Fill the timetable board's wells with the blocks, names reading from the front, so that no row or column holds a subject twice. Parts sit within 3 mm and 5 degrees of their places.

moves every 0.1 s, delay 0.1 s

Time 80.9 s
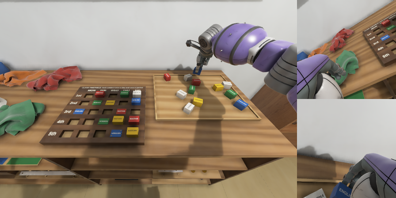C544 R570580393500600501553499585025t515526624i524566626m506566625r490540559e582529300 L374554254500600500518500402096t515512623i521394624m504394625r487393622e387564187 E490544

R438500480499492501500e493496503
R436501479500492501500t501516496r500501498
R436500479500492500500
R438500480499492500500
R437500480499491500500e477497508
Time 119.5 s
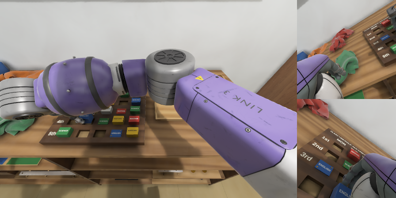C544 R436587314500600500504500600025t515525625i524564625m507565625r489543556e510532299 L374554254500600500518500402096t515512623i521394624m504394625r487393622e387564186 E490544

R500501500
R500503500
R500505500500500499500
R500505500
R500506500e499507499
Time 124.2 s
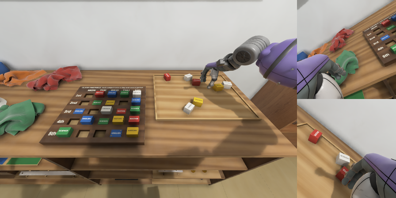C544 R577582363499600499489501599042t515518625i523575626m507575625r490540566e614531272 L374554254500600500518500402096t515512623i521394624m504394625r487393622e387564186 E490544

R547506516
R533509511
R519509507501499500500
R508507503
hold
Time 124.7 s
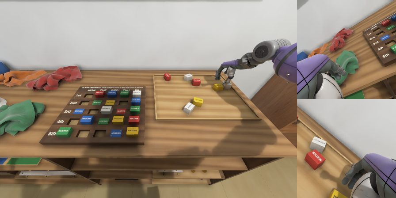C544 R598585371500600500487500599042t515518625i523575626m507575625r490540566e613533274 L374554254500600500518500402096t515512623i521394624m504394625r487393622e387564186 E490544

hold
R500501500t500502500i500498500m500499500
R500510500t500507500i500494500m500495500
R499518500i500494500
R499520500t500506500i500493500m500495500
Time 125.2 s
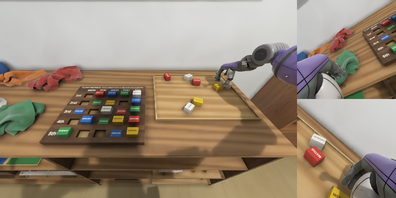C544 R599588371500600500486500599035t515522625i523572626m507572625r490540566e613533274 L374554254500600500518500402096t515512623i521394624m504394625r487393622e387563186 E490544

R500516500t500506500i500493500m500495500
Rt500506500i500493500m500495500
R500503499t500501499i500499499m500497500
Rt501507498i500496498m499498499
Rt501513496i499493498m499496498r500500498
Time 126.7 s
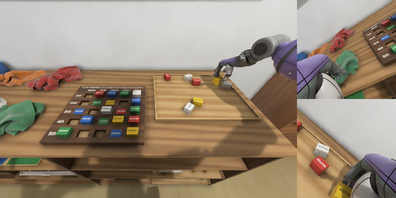C544 R591580369500600500487500599025t515527624i524566626m506567625r490541558e613531273 L374554254500600500518500402096t515512623i521394624m504394625r487393622e387563186 E490544

R438497484500502500500t501515497r500501499
R433500482500502500500
R433500482500502500500e487497518
R434500482500502500500t502515496r500501499e483496522
R435500482499502500500e479498525
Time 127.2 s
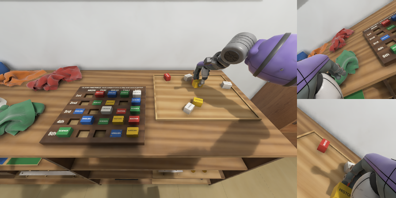C544 R558579360500600500491500600025t515527625i524566626m506567625r490542556e611531277 L374554254500600500518500402096t515512623i521394624m504394625r487393622e387564186 E490544

R435501482e473500529
R434500483500502501500e468499531
R433500482500502500500e465499531
R435500482500502500500e459499531
R433500482e452499531
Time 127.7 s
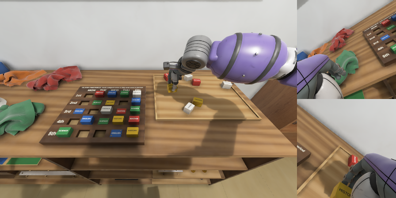C544 R524579351500600500495500600025t515527625i524566626m506567625r490543555e596530291 L374554254500600500518500402096t515512623i521394624m504394625r487393622e387564186 E490544

R434500482499502500500e447500529
R432499482500502500500e443499526
R434500482500502500500e440499521
R435500482500502500500e438500516
R433500482e435501511
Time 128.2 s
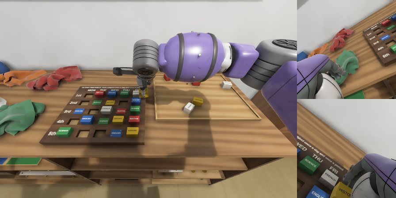C544 R490579342501600500498500600025t515527625i524566626m506567625r490543555e569529305 L374554254500600500518500402096t515512623i521394624m504394625r487393622e387563186 E490544

R434500482500502500500e434500505
R433500482e432500499
R434501482501502500500e433501493
R434501482501502501500e432501487
R441505483i498490497m500494498e442503484
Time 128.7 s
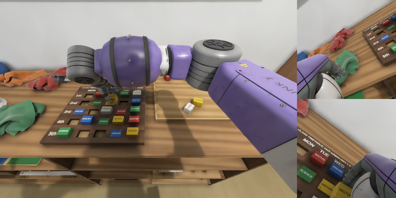C544 R455579332501600500502500600025t515527625i524566626m506567625r490543555e534530307 L374554254500600500518500402096t515512623i521394624m504394625r487393622e387564186 E490544

R451511486500501501500
R468518491
R480520495
R492514499501500500500
R497506500
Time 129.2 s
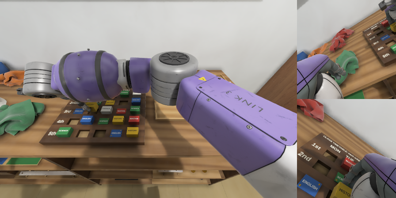C544 R436586327500600499503501600025t515526625i523566626m506567625r490543555e512533299 L374554254500600500518500402096t515512623i521394624m504394625r487393622e387563186 E490544

hold
hold
hold
R500502500500500501500
R500504500499499501500
R500506500
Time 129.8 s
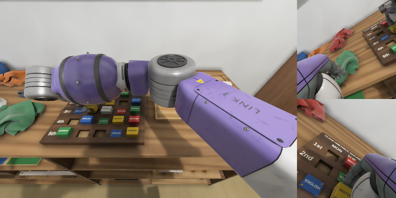C544 R436588327500600500503500600025t515526625i523566626m506567625r490543555e511534299 L374554254500600500518500402096t515512623i521394624m504394625r487393622e387563186 E490544

R500506500
R500506500
R500506500
R500506500
R500506500
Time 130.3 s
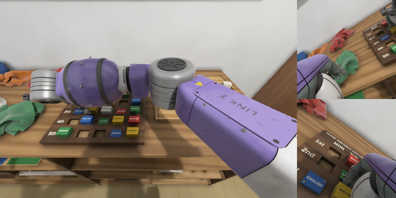C544 R436591327500600499503501600025t515526625i523566626m506567625r490543555e511536299 L374554254500600500518500402096t515512623i521394624m504394625r487393622e387563186 E490544

R500504500
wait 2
R500501500t501509498i500495499m500496499
R500502500t500502500i500499500m500499500
R500501500t500499500i500501500m500501500
Rt500499500i500502500m500502500
R500498500t500498500i500502500m500502500
R500495500t500498500i500502500m500503500
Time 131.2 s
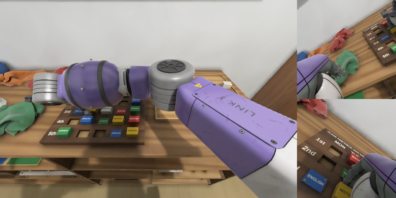C544 R436592327500600499503501600029t515524625i523568626m506569625r490543555e511537299 L374554254500600500518500402096t515512623i521394624m504394625r487393622e387563186 E490544

R500489500t500493500i500507500m500507500r500499503
R501481500t500489500i500512500m500512500r500498506
R506466500500502500500r500497507
R514454501500504500500r500499506
R529461503500508500500r500500505e522475510
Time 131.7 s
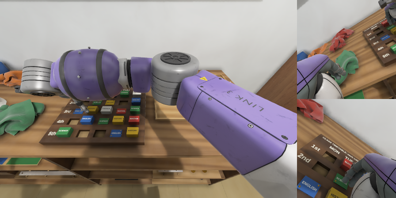C544 R438581327500600499504501600052t514514625i523580626m506581625r490540562e512533300 L374554254500600500518500402096t515512623i521394624m504394625r487393622e387563186 E490544

R545477504500512500500e532476513
R559492506500515500500e543486515
R568498507499518499500e552488514
R573501507499519499500e555482510
R574501507499519499500e554472504 Le500500500
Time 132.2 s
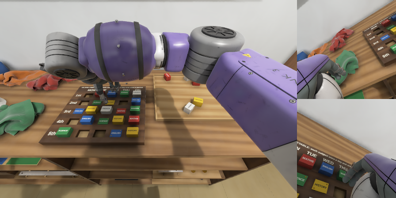C544 R464572329499600500528501596054t514512625i523581626m506582625r490541566e530523306 L374553254500600500518500402096t515512623i521394624m504394625r487393622e387563186 E490544

R574500507500520499500e554466498
R574501506499520499500e551475495
R573501507499520499500e552482492
R574502507499519499500e552485488
R574501507499519499500e554490485
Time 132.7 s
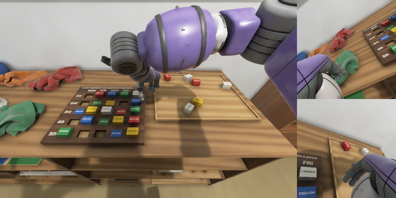C544 R501573333499600500559500581054t514512625i523581626m506582625r490541566e558512305 L374555254500600500518500402096t515512623i521394624m504394625r487393622e388564186 E490544

R574500506499520500500e554499483
R572501506499520500500e551504481
R573501507500520499500e549505478
R573500507500519499500e544506476
R572501506500519499500e542508474
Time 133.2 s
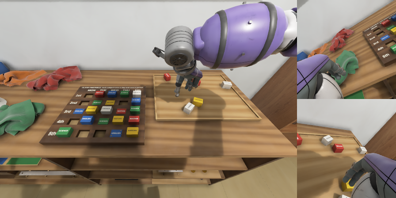C544 R539573336499600500583501556054t514512625i523581626m506582625r490541566e585510296 L374554254500600500518500402096t515512623i521394624m504394625r487393622e387564186 E490544

R571501506500519499500e537510474
R572500507500519499500e534510473
R572500507500518499500e528510475
R572500507500519499500e525511476
R571501506500519499500
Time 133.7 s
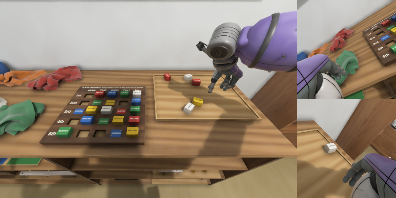C544 R577573340499600500597501526054t514512625i523581626m506582625r490541566e604515282 L374554254500600500518500402096t515512623i521394624m504394625r487393622e387564186 E490544

R572500507500519499500
R571500507500518499500
R571500507500519499500
R571500507501519499500
R569500507501518499500e498500502
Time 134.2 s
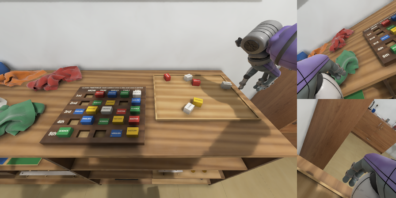C544 R614573343499600499600501492054t514512625i523581626m506582625r490541566e612521274 L374555254500600500518500402096t515512623i521394624m504394625r487393622e388564186 E490544

R563500506500516499500e493497509
R552499506501513499500
R537499505501509499500
R521499504501506499500
R508499503
